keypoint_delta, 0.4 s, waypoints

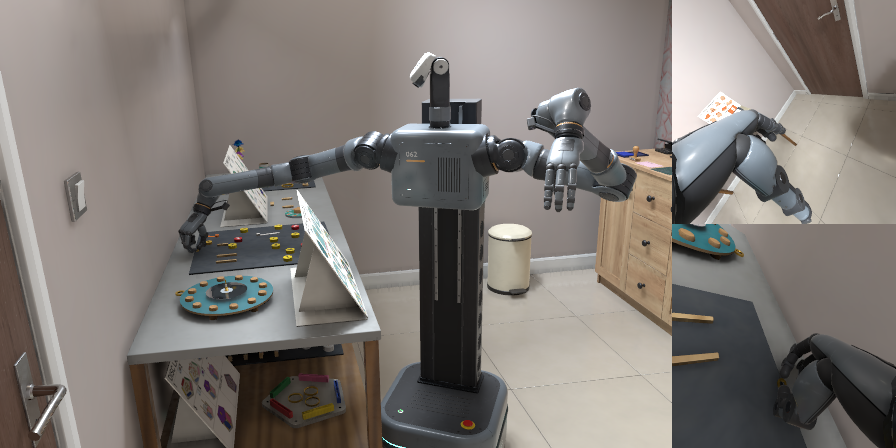R -540 719 2036, 0 100 0, -65 0 -76, 2, tips 17 32 108, 25 58 109, 6 44 68, -13 40 61. L 482 386 1338, 0 100 0, 40 0 92, 96, tips 17 13 122, 29 -106 123, 6 -107 125, -18 -107 121. Base. Camera 736, -2 30 95, 100 5 0

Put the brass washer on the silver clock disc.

R500491501497499496503499503t501503498i500496498m500501497r500502498 L500500500 B500500500
